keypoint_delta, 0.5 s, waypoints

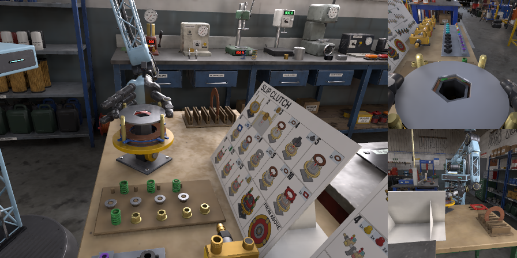R -143 305 777, 13 23 -97, -99 1 -13, 134, tips 0 -79 177, 30 106 171, 0 78 178, -30 119 162. Base. Camera 1308, 2 41 91, 100 -4 0

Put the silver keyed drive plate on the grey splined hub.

R498514497486488495517485497t500519504i500504497m500466503r500500500 B500500500
